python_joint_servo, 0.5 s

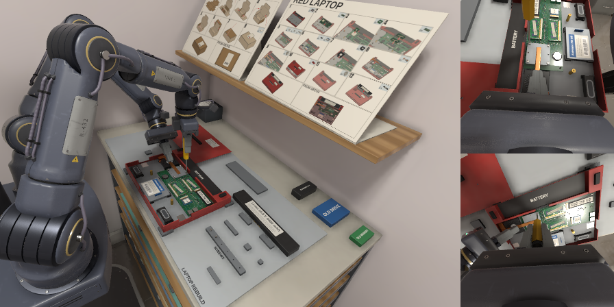R joints -54 48 -35 81 7 66 36, 475 23 145, 1 0 -100, -22 -98 0, 16. L joints 11 37 2 106 34 47 -125, 449 113 49, 0 -71 -70, -100 -1 0, 0. Torso joints 457. Base. Camera 134 -632 620, 53 64 -55, 81 -58 10
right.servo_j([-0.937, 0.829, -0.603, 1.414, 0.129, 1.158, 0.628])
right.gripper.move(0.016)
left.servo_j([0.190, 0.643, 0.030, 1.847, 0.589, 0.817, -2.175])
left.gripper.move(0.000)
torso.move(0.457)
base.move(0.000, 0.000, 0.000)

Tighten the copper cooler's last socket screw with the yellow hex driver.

right.servo_j([-0.768, 0.771, -0.311, 1.410, -0.091, 1.160, -0.419])
right.gripper.move(0.000)
left.servo_j([0.189, 0.647, 0.029, 1.848, 0.588, 0.810, -2.175])
